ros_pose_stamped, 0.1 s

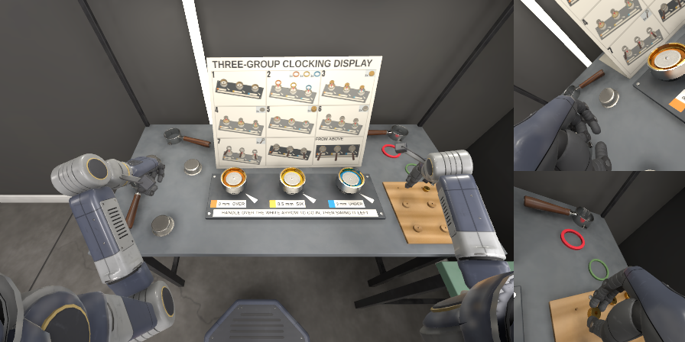R 508 -509 62, 0 0 -100, 71 -70 1, 11, tips 16 33 124, 24 58 125, 7 60 125, -10 41 56, -22 41 51. L 457 292 122, 1 0 -100, -98 19 -1, 4, tips 18 -33 106, 18 -61 108, 7 -43 74, -10 -40 66, -21 -39 60. Base. Head 0 53. Camera 107 -1 660, 60 0 -80, 0 -100 0
right_pose: {position: {x: 0.5078, y: -0.5093, z: 0.0625}, orientation: {x: 0.923, y: 0.385, z: 0.000, w: 0.003}}
right_gripper: {position: 0.0113}
right_thumb: {thumb_x: 0.0156, thumb_y: 0.0327, thumb_z: 0.1239}
right_index: {index_x: 0.0236, index_y: 0.0577, index_z: 0.1249}
right_middle: {middle_x: 0.0068, middle_y: 0.0603, middle_z: 0.1251}
right_ring: {ring_x: -0.0101, ring_y: 0.0410, ring_z: 0.0564}
right_little: {little_x: -0.0217, little_y: 0.0412, little_z: 0.0511}
left_pose: {position: {x: 0.4567, y: 0.2918, z: 0.1216}, orientation: {x: -0.637, y: 0.771, z: -0.002, w: 0.002}}
left_gripper: {position: 0.0041}
left_thumb: {thumb_x: 0.0176, thumb_y: -0.0329, thumb_z: 0.1062}
left_index: {index_x: 0.0184, index_y: -0.0610, index_z: 0.1080}
left_middle: {middle_x: 0.0066, middle_y: -0.0432, middle_z: 0.0739}
left_ring: {ring_x: -0.0100, ring_y: -0.0401, ring_z: 0.0656}
left_little: {little_x: -0.0210, little_y: -0.0392, little_z: 0.0598}
base: {forward: 0.0000, left: 0.0000, turn_left: 0.000}
head: {pan: 0.000, tilt: 0.925}

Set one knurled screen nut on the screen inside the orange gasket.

right_pose: {position: {x: 0.5097, y: -0.4701, z: 0.0905}, orientation: {x: 0.898, y: 0.440, z: 0.000, w: 0.002}}
right_gripper: {position: 0.0000}
right_thumb: {thumb_x: 0.0166, thumb_y: 0.0447, thumb_z: 0.1199}
right_index: {index_x: 0.0226, index_y: 0.0532, index_z: 0.1239}
right_middle: {middle_x: 0.0058, middle_y: 0.0533, middle_z: 0.1221}
right_ring: {ring_x: -0.0100, ring_y: 0.0426, ring_z: 0.0558}
right_little: {little_x: -0.0212, little_y: 0.0410, little_z: 0.0510}
left_pose: {position: {x: 0.4566, y: 0.2919, z: 0.1213}, orientation: {x: -0.637, y: 0.771, z: -0.003, w: 0.001}}
left_gripper: {position: 0.0047}
left_thumb: {thumb_x: 0.0176, thumb_y: -0.0330, thumb_z: 0.1063}
left_index: {index_x: 0.0185, index_y: -0.0607, index_z: 0.1079}
left_middle: {middle_x: 0.0066, middle_y: -0.0437, middle_z: 0.0735}
left_ring: {ring_x: -0.0101, ring_y: -0.0400, ring_z: 0.0656}
left_little: {little_x: -0.0211, little_y: -0.0394, little_z: 0.0595}
